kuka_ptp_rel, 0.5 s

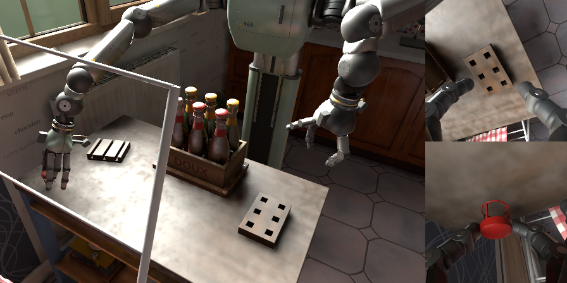R joints 82 22 -126 32 -38 7 49, 804 -403 47, 45 -16 -88, 38 93 3, 32, tips 0 -25 145, 23 78 145, 0 24 146, -23 89 140. L joints 124 48 -130 96 -73 26 9, 538 335 252, -6 -9 -99, 55 83 -11, 51, tips 0 35 145, 23 -101 131, 0 -33 147, -23 -103 129. Torso joints 732. Base. Camera 1217 378 702, -73 -37 -57, -48 87 5

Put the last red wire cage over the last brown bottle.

R: PTP_REL {A1 12.69, A2 10.23, A3 5.02, A4 33.49, A5 -13.66, A6 -17.52, A7 15.99}
R: GRIP(16.8)
L: PTP_REL {A1 0.04, A2 -0.14, A3 -0.23, A4 -0.14, A5 0.18, A6 0.13, A7 -0.03}
L: GRIP(51.2)
